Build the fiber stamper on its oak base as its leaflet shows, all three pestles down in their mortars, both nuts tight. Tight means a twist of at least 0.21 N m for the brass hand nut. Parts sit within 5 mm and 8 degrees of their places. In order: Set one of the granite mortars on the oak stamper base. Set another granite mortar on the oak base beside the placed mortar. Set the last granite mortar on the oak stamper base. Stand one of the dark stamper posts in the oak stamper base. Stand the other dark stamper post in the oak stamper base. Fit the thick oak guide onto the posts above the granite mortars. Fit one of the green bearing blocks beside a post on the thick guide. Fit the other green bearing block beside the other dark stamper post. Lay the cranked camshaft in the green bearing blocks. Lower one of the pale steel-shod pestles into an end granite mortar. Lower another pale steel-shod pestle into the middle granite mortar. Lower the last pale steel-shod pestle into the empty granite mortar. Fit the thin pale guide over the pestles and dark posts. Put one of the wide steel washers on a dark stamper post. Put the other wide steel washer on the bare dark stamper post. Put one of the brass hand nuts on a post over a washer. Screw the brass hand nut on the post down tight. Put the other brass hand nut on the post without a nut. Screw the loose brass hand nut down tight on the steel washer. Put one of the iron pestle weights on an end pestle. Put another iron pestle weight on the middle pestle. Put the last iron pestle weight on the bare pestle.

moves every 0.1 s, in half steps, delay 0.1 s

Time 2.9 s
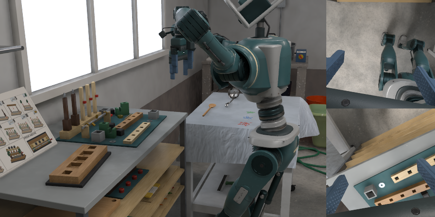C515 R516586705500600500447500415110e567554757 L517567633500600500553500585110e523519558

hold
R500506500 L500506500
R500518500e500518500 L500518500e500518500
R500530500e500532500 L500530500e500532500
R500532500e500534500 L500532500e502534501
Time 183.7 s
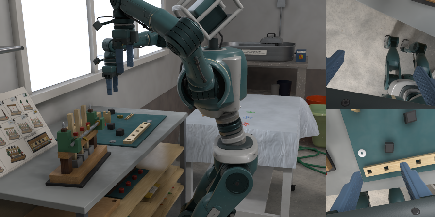C515 R439601684498600501518499598060e498542733 L467554563500600500516500599110e514524511

R540548515499428497500e522520531
R542548515500428500500e523520529
R542546515500430500500
R542548515500430500500
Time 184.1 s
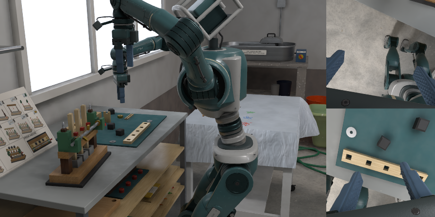C515 R449613688499600500459499591060e504549741 L467554563500600500516500599110e514524511

R541548514500430500500
R541548514501430498500
R542550515501430498500
R539560513501434498500e520524521
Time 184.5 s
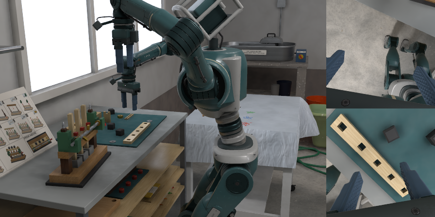C515 R457622690499600500422499563060e507554746 L467554563500600500516500599110e514524511

R533568511500442500500e514526515
R521566507500464500500e505524507
R510552503500486500500
R502528501500496500500
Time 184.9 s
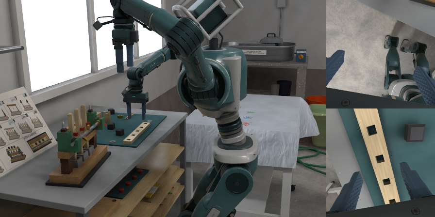C515 R464636693499600501404499527060e510559749 L468554564500600500516500599110e514524511

R500508500
hold
R500500500
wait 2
R498500499
hold
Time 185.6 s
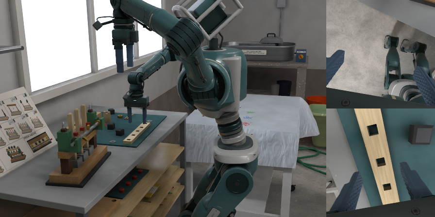C515 R464639693499600501403499525060e510561748 L467554563500600500516500599110e514524511

hold
hold
R500520500
R502540501
R502550501501500498500
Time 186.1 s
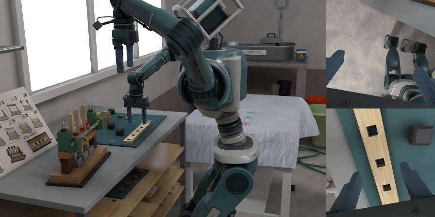C515 R464642693499600501403499525060e509563748 L468554563500600500516500599110e514524511

R500548500
R500538500
R500524500
R500510500
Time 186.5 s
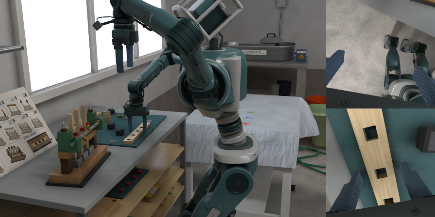C515 R464651693500600501403500525060e507567747 L467554563500600500516500599110e514524511

R500504500
hold
R500500500500500500469
hold
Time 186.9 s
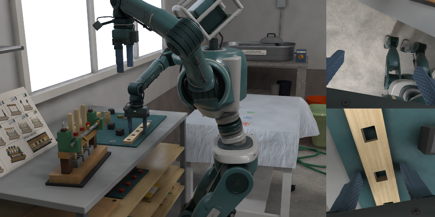C515 R464652693500600501403500525060e507567747 L467554563500600500516500599110e514524511

hold
hold
hold
hold
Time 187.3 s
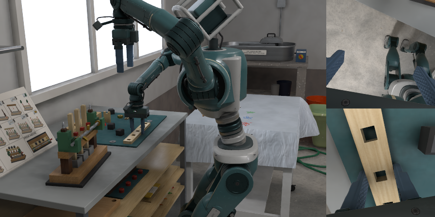C515 R464652693500600501403500525039e507567747 L467554563500600500516500599110e514524511

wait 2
R498474499
R497446496500502500500
R495422493500506500500e508462502
R492410489500508500500e505456498
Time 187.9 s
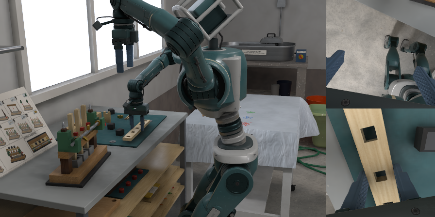C515 R464645692500600501404500526039e508562748 L467554564500600500516500599110e514524511

R488404484500510500500e501454494
R486406480500512500500
R484406479500514500500
R484406479500514500500
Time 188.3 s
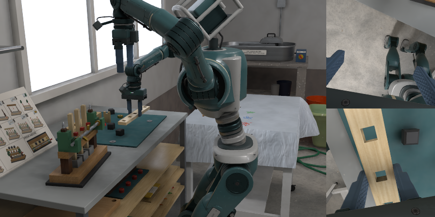C515 R462627689499600501406499533039e508555746 L467554563500600500516500599110e514524511

R486406480500514500500
R486406480500514500500
R486408480500512500500e492456477
R486410480500512500500e493456475
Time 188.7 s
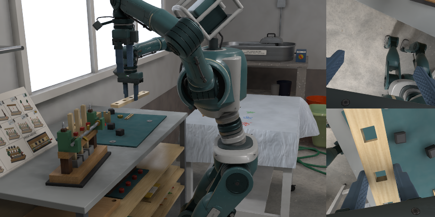C515 R458603684499600501410499544039e506545742 L467554564500600500516500599110e514524511

R488426484500510500500e494464478
R492448489500508500500
R496472495
hold
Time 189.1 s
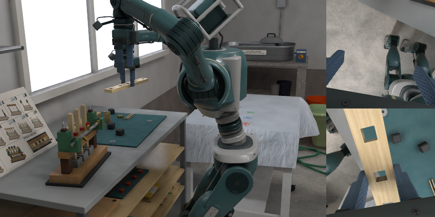C515 R456590681500600501413499550039e505539739 L467553563500600500516500599110e514524511

hold
hold
B501502502
B502507508
B504515515
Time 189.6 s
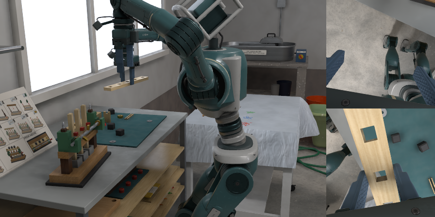C515 R456589681499600501413499550039e505539738 L468553563500600500516500599110e514524510

B505523522
B507529527
B508531530
B508532531
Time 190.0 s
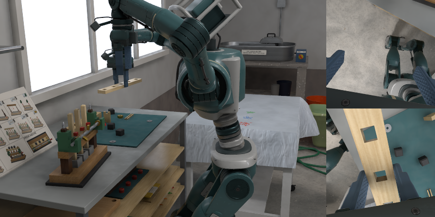C515 R448589664499600501410499544039e491539722 L468554547500600500509500600110e519524495

B507530529
B506526525
B505520520
B503513513
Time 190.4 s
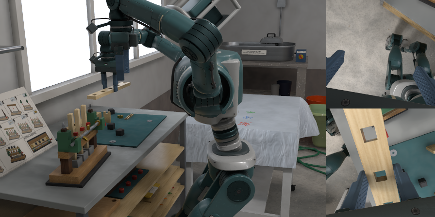C515 R441589644499600501407499537039e481539708 L470554530500600500501500600110e523524484

B501506506
B502505505
B505511512
B509519520
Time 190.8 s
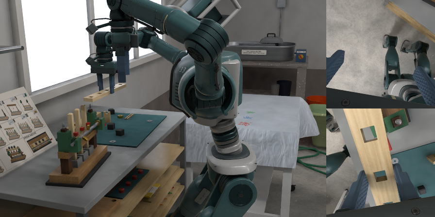C515 R439589638499600501406499534039e477539702 L471553524500600500498500600110e526524480

B512526527
B513531531
B514532533
B513531532
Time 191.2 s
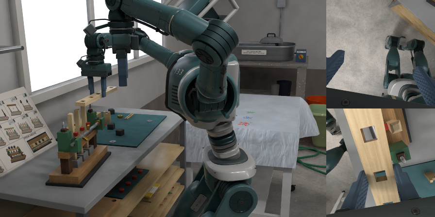C515 R431589619499600501404499527039e465539687 L472554508500600500491500600110e530524468

B512527528
B509521522
B506513514
hold
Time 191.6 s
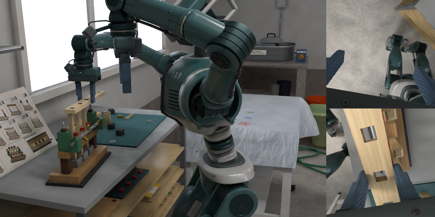C515 R425589596499600501402499518039e452539665 L476554488500600500482500598110e537524454

hold
hold
hold
hold
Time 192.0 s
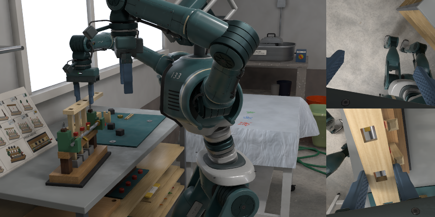C515 R425589596499600501402499518039e452539666 L476553489500600500482500598110e537524454

hold
hold
R503500499
hold
hold
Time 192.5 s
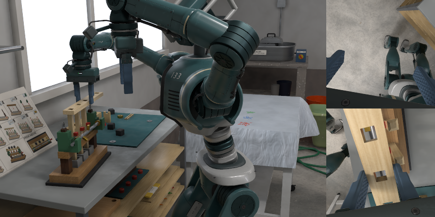C515 R425589595499600501402499518039e452539666 L476554488500600500482500598110e537524454

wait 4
R502500501
hold
hold
hold
R483500502
R467502506
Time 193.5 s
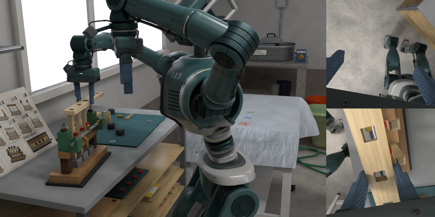C515 R425589595499600501402499518039e452539666 L476554488500600500482500598110e537524454

R462510506
R465514505
R477520503
R493524501
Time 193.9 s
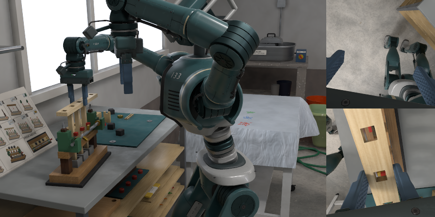C515 R417591597499600501402499518039e450541664 L476554488500600500482500598110e537524454

R500524500
R500518500
hold
hold
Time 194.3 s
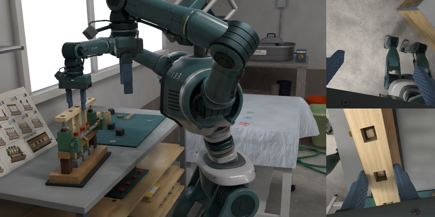C515 R417596597499600501402499518039e450543665 L476554488500600500482500598110e537524454

hold
R500520500
R500538500
R497538501
